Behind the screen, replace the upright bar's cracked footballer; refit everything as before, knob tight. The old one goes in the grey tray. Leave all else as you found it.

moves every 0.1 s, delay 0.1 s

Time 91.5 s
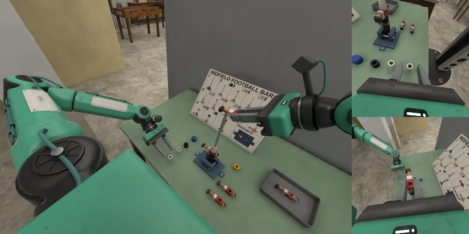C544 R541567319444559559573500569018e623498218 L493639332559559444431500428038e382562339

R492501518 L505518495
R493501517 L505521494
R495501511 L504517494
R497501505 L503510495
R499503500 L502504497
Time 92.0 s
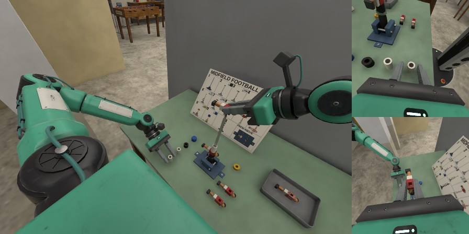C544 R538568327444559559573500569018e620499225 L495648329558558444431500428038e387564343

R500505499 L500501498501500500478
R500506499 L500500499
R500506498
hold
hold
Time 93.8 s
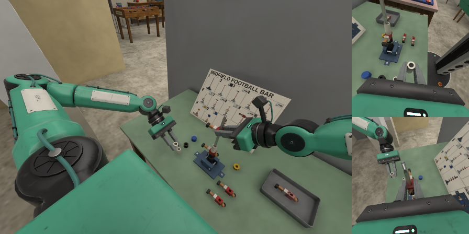C544 R538599327444559559573500569018e616508243 L503618329558559444431500428019e384561341

R500534499e498521520 L521451498
R499524499e499516514 L521451498
R499514499e500510509 L521451498
R500506499e500506504 L520451498
R500502499500500500518e501504502 L520451498e519487515
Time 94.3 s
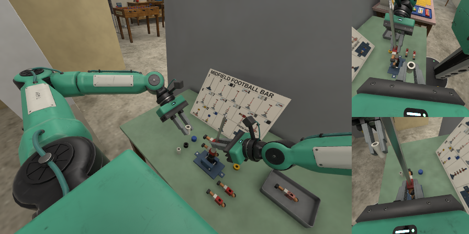C544 R538613327445559559573500569017e616515249 L514592328558559444430500428019e391559348

Re501503501 L521451498500499499500
R500499498 L521452498
R504497493 L520460498
R510495488 L520469498
R518495478 L519482497
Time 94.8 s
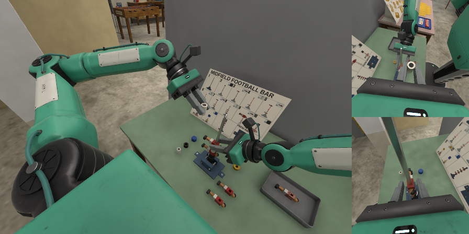C544 R539613325445559559573500569035e618514246 L525568328559559444431501428019e403551355

R521497470 L517492498
R517504465 L511497498
R509514465e512505487
R501525464e508512498
R496531464
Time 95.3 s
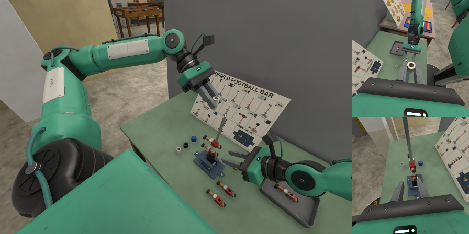C544 R546616309445559559573500569035e625516237 L531565328559559444431501428019e407549358

R495534464
R495534464e509529508
R495533465e519542499
R496530467e525550489
R497523474e521542487
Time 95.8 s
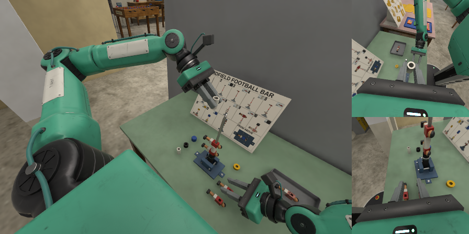C544 R544633292445559559573500569035e630528239 L531564328559559444431501428019e407549358

R497514483e513528490
R498506492e505512496
Re501503499
hold
hold
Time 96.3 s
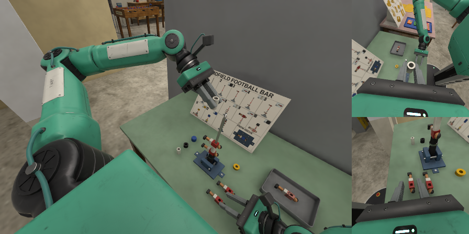C544 R543640285445559559573500569035e636541236 L531565328559559444431501428019e407549358

hold
R498505501 L508499495
R496512502 L516499492
R496519504501500501500 L519500491
R495522505e499524510 L518500491
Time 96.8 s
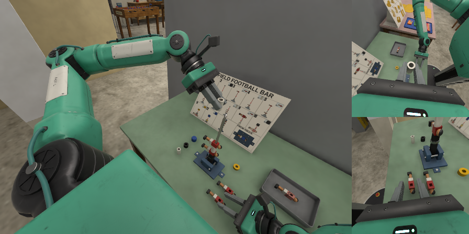C544 R542645286444559559573500569035e635547238 L536565326559559444431500428019e412548361

R495517503 L512501493
R496510502 L506502496
R498505501 L502506497500500500500
R499502499500499500478 L501511497e503501501
R500500499 L501520498e500502500
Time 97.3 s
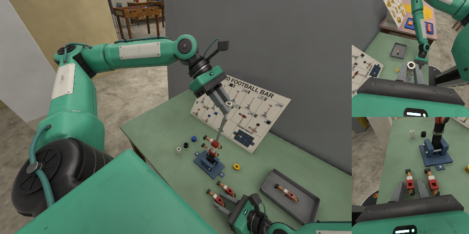C544 R540651287444558559572500569034e634552241 L540568324558559444431500428019e416547362

L500529499
L499537499
R500498499 L499542498
R500492499 L499544498
R500483499 L499543498
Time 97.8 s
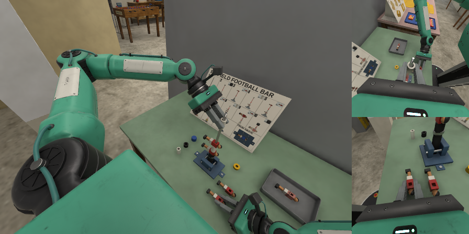C544 R540649288444558559572500569017e634550241 L540588324559559444431500428019e415553362

R500469501 L499541498
R500457504 L499536498e506509502
R500451508 L499526499
R500450512 L499514499
R500450515e489451488 L499506499
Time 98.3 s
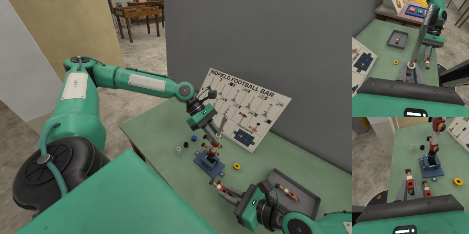C544 R540627291444559558572500569017e631528236 L540604324559559444431500427019e416557363

R500451516e487453487 L499502499500500501519
R500451515e486455483
R500451515e485458480 L499499500500500500500
R501450516 L495496503
R501451516500501499500 L489495509
